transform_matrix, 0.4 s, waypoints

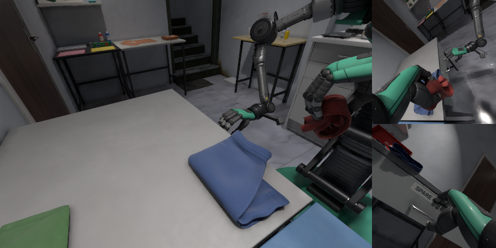R 482 -284 65, 79 -1 -61, 61 -1 79, 41, tips 15 19 124, 21 74 125, 4 74 125, -13 75 122, -27 77 110. L 488 -8 300, 3 -6 -100, -29 95 -7, 20, tips 15 -28 125, 21 -63 126, 3 -62 125, -12 -57 122, -28 -57 109. Base. Camera 875 117 487, -37 -73 -57, -88 48 -5
right matrix: 0.009 0.615 0.789 0.482 1.000 -0.006 -0.007 -0.284 0.000 0.789 -0.615 0.065; gripper: 0.041; thumb: 0.015 0.019 0.124; index: 0.021 0.074 0.125; middle: 0.004 0.074 0.125; ring: -0.013 0.075 0.122; little: -0.027 0.077 0.110
left matrix: -0.956 -0.292 0.030 0.488 -0.293 0.954 -0.065 -0.008 -0.010 -0.071 -0.997 0.300; gripper: 0.020; thumb: 0.015 -0.028 0.125; index: 0.021 -0.063 0.126; middle: 0.003 -0.062 0.125; ring: -0.012 -0.057 0.122; little: -0.028 -0.057 0.109
base: 0.000 0.000 0.000

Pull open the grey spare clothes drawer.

right matrix: 0.013 0.615 0.788 0.518 1.000 -0.007 -0.011 -0.285 -0.001 0.788 -0.616 0.037; middle: 0.004 0.075 0.125
left matrix: -0.956 -0.292 0.030 0.488 -0.293 0.954 -0.065 -0.008 -0.009 -0.071 -0.997 0.300; gripper: 0.005; thumb: 0.015 -0.030 0.124; index: 0.020 -0.061 0.125; middle: 0.004 -0.061 0.125; ring: -0.012 -0.056 0.122
